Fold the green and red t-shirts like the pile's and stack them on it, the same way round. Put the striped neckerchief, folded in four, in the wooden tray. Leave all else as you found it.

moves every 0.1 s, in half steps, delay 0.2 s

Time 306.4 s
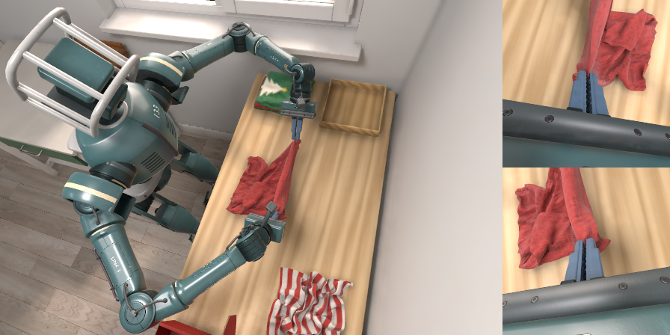C564 R483722312524577559594495467003e405681243 L504717376485576437404505529004e462682466

R457436495e468472483 L456438496
R459438496503500502500e471470485 L456436496499502504500
R459438496 L455436498499502504500
R460438499503498502500 L455438498
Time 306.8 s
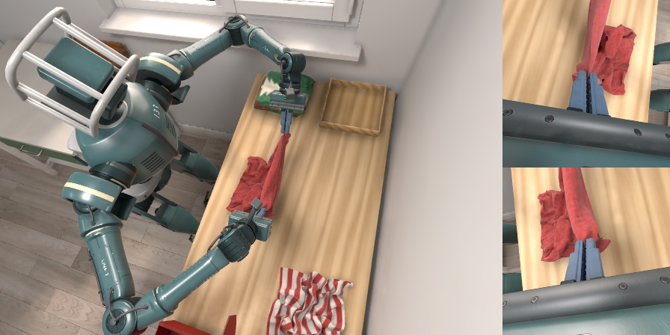C564 R474708311522576561595498468003e398676239 L495704375483575436405503530004e460676469

R458436500503498502500 L454436500498502503500
R456440501 L453440501
R456440501502500501500 L453442501
R453440501503500500500 L452442503499500502500
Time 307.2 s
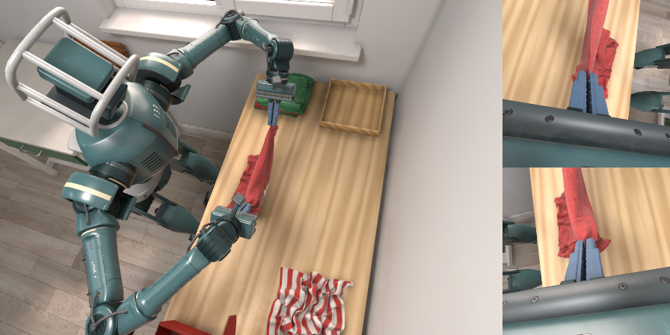C564 R465695311521575563595499469003e392671237 L486690374480574436405501530004e459673471

R452442503 L452442503496500502500
R451442505503500500500 L451442505
R449442506 L448444505
R448444505504500501500 L448444505496500502500
